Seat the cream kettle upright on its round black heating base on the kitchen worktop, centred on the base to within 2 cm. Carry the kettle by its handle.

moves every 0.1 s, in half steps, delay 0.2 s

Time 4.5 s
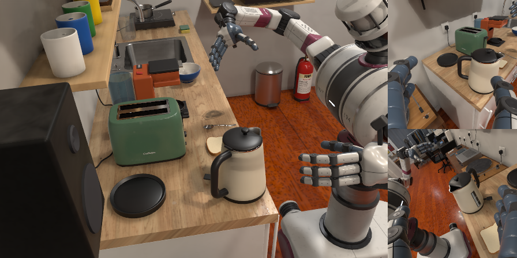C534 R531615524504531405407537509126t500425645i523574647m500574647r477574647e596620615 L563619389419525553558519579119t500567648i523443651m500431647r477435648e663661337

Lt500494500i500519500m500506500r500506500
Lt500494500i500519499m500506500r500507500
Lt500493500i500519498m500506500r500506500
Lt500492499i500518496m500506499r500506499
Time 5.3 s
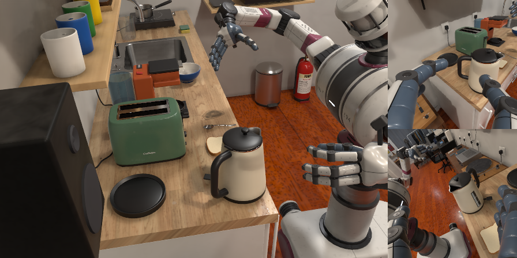C534 R531615524504531405407537509126t500425645i523574647m500574647r477574647e596620615 L563619389419525553558519579087t500550649i523486648m500445646r477451648e663661337

L487504509506498490500t500490496
L476508515508496482500
L470510521510496476500
L465510523513494473500
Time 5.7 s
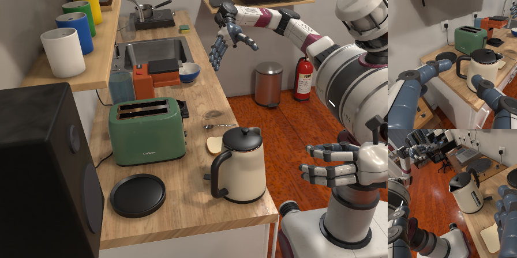C534 R531615524504531405407537509126t500425645i523574647m500574647r477574647e596620615 L561620390420528553558514580073t500537646i523490647m500446646r477454647e662659336

L461510525515492469500t500499500
L460508526514492467500
L460508526514490467500
L460508526513488468500
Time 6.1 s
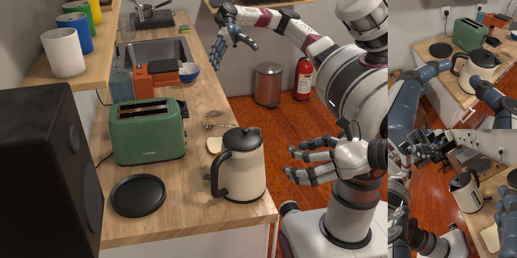C534 R531615524504531405407537509126t500425645i523574647m500574647r477574647e596620615 L554622396425540553555493583071t500535645i523490647m500446646r477454647e655646331

L460508526513488468500
L460506526513488468500
L460506526513486468500
L458506527511486469500
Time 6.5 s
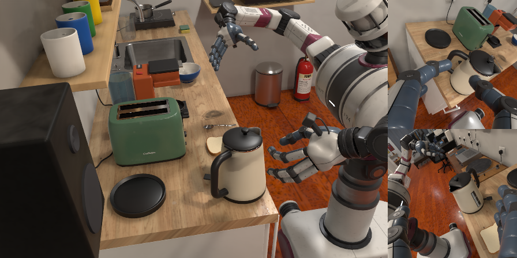C534 R531615524504531405407537509126t500425645i523574647m500574647r477574647e596620615 L545624401432552552544473586071t500534645i523490647m500446646r477454647e643630328

L458508527511484469500
L460508526509484470500
L460506526509484470500
L461506528508482468500
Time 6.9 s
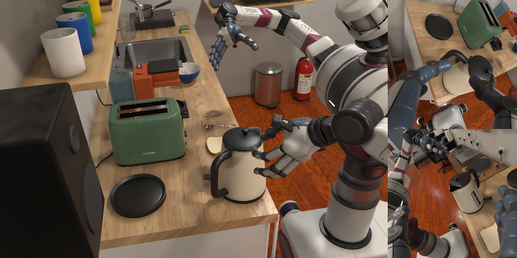C534 R531615524504531405407537509126t500425645i523574647m500574647r477574647e596620615 L536626407440563549526457587071t500534645i523490647m500446646r477454647e630616329

L461508528506482469500
L460508526507480471500
L460510523505480472500
L461512525505480470500
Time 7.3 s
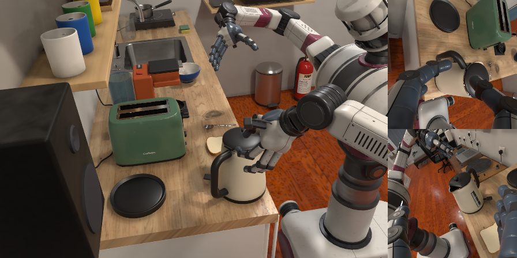C534 R531615524504531405407537509126t500425645i523574647m500574647r477574647e596620615 L528628413450574546504449586071t500534645i523490647m500446646r477454647e617603335

L461512525505478470500
L461512525504478473500
L461514525502478474500
L463516524501476472500
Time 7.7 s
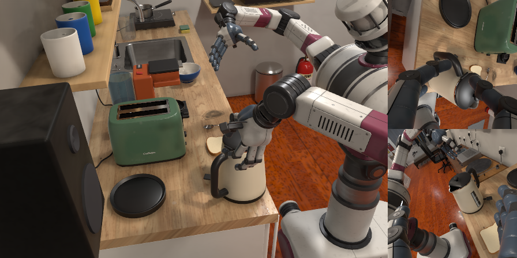C534 R531615524504531405407537509126t500425645i523574647m500574647r477574647e596620615 L520631418461582542479448583071t500534645i523490647m500446646r477454647e605595343

L463516524501476472500
L465518523499476473500
L465522523499476473500
L467524522497476474500
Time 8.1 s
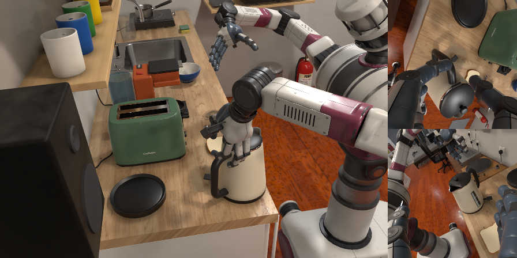C534 R531615524504531405407537509126t500425645i523574647m500574647r477574647e596620615 L512634424472589537455454577071t500534645i523490647m500446646r477454647e593589353

L467526522497474474500
L468526521497476477500
L471526518496478480500
L478522514496480484500
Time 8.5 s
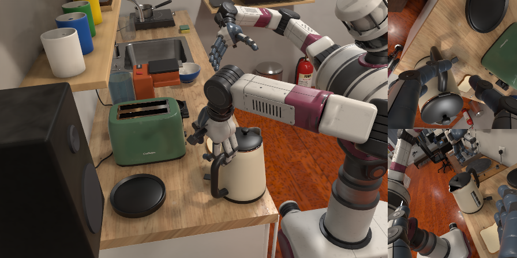C534 R531615524504531405407537509126t500425645i523574647m500574647r477574647e596620615 L505640428485594531433467567071t500534645i523490647m500446646r477454647e581587364

L483518511496484488500
L490510507498492492500
L496504502
hold
